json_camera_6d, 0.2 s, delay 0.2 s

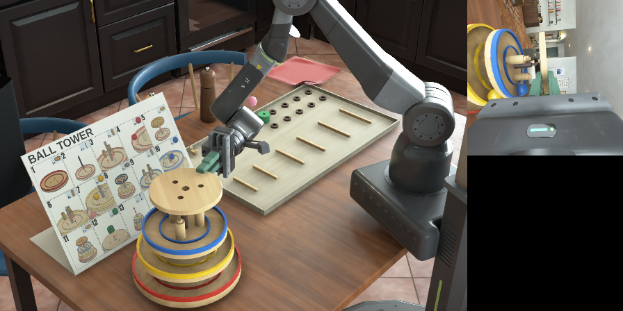R -70 39 1634, -44 50 -75, -1 -84 -55, 12. Base. Camera 1152, -1 -84 -55
{"arm": {"position": [-0.070, 0.039, 1.634], "rotation": [0.896, 0.236, -0.375, -0.010, -0.836, -0.549], "gripper": 0.012}, "base": [0.000, 0.000, 0.000]}

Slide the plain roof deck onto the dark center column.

{"arm": {"position": [-0.077, 0.052, 1.628], "rotation": [0.902, 0.231, -0.365, -0.007, -0.837, -0.547], "gripper": 0.000}, "base": [0.000, 0.000, 0.000]}
